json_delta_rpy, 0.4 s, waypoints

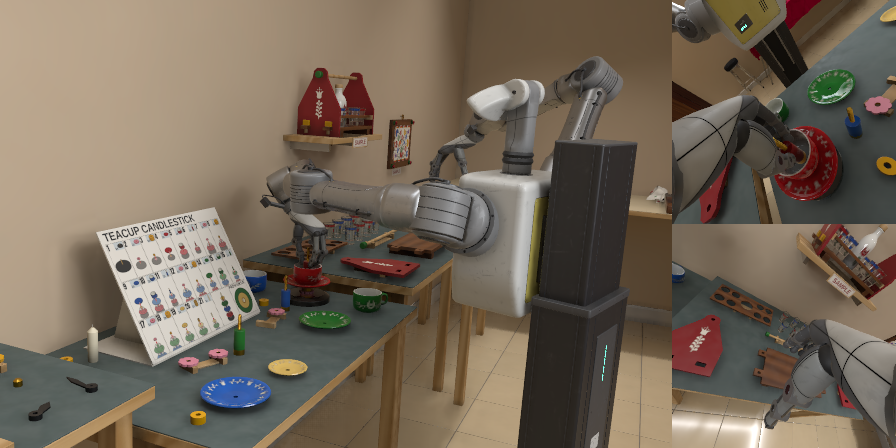R 502 -487 331, 0 0 -100, 100 0 0, 104, tips 9 -10 133, 25 112 135, 7 113 135, -11 113 131. L 652 -11 112, 1 0 -100, 99 17 1, 16, tips 16 -34 134, 26 -66 135, 6 -66 135, -11 -47 60. Base. Camera -585 1363 570, 63 -76 -19, -76 -65 5

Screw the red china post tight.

{"right": {"position": {"x": 0.3, "y": -0.2, "z": -0.1}, "rotation": {"roll": -0.1, "pitch": -0.1, "yaw": 0.0}}, "left": {"position": {"x": -2.0, "y": -1.9, "z": 0.0}, "rotation": {"roll": 0.2, "pitch": 0.5, "yaw": 1.5}, "grip": 0.03, "thumb": {"thumb_x": 0.0, "thumb_y": 1.1, "thumb_z": 0.0}, "index": {"index_x": 0.0, "index_y": -1.1, "index_z": 0.1}, "middle": {"middle_x": 0.0, "middle_y": -1.0, "middle_z": 0.0}, "ring": {"ring_x": 0.0, "ring_y": -0.1, "ring_z": 0.0}}, "base": {"forward": 0.0, "left": 0.1, "turn_left": 0.0}}
